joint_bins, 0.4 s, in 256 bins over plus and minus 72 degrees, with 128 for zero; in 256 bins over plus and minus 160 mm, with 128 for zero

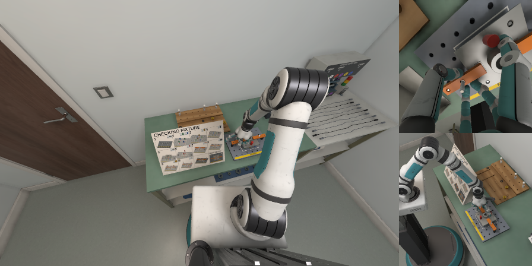R joints 12 35 116 1 28 151, 521 -95 69, 1 1 -100, -96 -26 -1, 23, tips 0 -21 145, 90 -29 144, 11 16 145, -11 16 145, -90 -29 144. Torso joints 774. Base. Camera 16 186 861, 59 0 -81, 0 -100 0

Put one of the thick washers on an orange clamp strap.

128 124 129 128 131 128 40 128 128 128 128 128 128 128 128 128 128 128 128 128 128 128 128 128 128 128
